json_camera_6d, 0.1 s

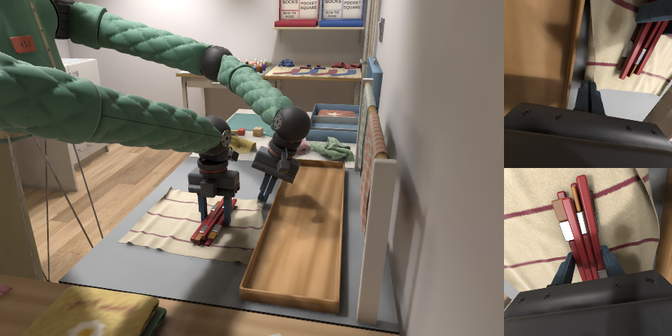R -87 121 970, 1 92 38, 97 9 -25, 48. L 30 73 1057, -32 85 42, -92 -38 7, 2. Base. Camera 494, -1 -93 -38
{"right": {"position": [-0.087, 0.121, 0.970], "rotation": [0.262, -0.372, 0.890, 0.965, 0.089, -0.247], "gripper": 0.048}, "left": {"position": [0.030, 0.073, 1.057], "rotation": [-0.214, 0.366, -0.906, -0.923, -0.378, 0.066], "gripper": 0.002}, "base": [0.000, 0.000, 0.000]}

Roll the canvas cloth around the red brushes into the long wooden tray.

{"right": {"position": [-0.087, 0.120, 0.970], "rotation": [0.262, -0.366, 0.893, 0.965, 0.087, -0.247], "gripper": 0.047}, "left": {"position": [0.030, 0.072, 1.057], "rotation": [-0.214, 0.367, -0.905, -0.924, -0.377, 0.066], "gripper": 0.005}, "base": [0.000, 0.000, 0.000]}
